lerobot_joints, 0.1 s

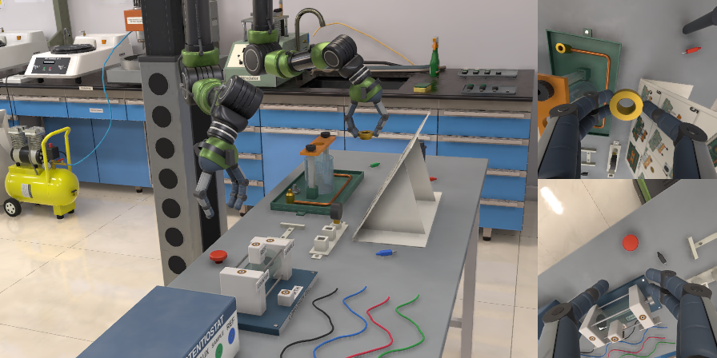R joints 49 -12 112 -36 -83 -115, 251 -514 149, 0 0 -100, 42 91 0, 51, tips 0 -34 145, 12 33 146, -12 34 147. L joints -30 -11 115 -23 -70 -145, 418 76 170, 1 0 -100, 100 8 1, 38, tips 0 28 145, 12 -27 147, -12 -28 147. Torso joints 735. Base. Camera 860 -1694 651, -37 87 -32, 93 37 -5
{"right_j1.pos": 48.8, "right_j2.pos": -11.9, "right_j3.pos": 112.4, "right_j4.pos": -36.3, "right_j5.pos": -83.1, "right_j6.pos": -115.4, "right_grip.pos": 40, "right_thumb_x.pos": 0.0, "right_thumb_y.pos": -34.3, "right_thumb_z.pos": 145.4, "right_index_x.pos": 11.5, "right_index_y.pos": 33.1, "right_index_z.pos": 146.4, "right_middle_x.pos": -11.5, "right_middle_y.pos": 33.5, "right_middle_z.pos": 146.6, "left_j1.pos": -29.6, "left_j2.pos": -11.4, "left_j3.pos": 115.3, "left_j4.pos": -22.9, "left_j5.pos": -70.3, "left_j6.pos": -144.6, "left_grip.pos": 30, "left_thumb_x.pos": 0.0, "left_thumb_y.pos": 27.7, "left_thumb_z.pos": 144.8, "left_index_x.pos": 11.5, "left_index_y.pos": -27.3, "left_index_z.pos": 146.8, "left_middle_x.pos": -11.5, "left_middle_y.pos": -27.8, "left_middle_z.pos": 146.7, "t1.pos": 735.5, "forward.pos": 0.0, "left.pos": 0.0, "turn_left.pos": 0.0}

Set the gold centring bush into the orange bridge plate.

{"right_j1.pos": 48.8, "right_j2.pos": -11.9, "right_j3.pos": 112.4, "right_j4.pos": -36.3, "right_j5.pos": -83.1, "right_j6.pos": -115.4, "right_grip.pos": 40, "right_thumb_x.pos": 0.0, "right_thumb_y.pos": -34.1, "right_thumb_z.pos": 145.6, "right_index_x.pos": 11.5, "right_index_y.pos": 32.8, "right_index_z.pos": 146.5, "right_middle_x.pos": -11.5, "right_middle_y.pos": 33.7, "right_middle_z.pos": 146.5, "left_j1.pos": -41.3, "left_j2.pos": -15.2, "left_j3.pos": 121.2, "left_j4.pos": -27.3, "left_j5.pos": -76.4, "left_j6.pos": -136.6, "left_grip.pos": 19, "left_thumb_x.pos": 0.0, "left_thumb_y.pos": 20.3, "left_thumb_z.pos": 142.6, "left_index_x.pos": 11.5, "left_index_y.pos": -21.0, "left_index_z.pos": 144.8, "left_middle_x.pos": -11.5, "left_middle_y.pos": -21.5, "left_middle_z.pos": 144.7, "t1.pos": 735.5, "forward.pos": 0.0, "left.pos": -0.1, "turn_left.pos": 0.0}
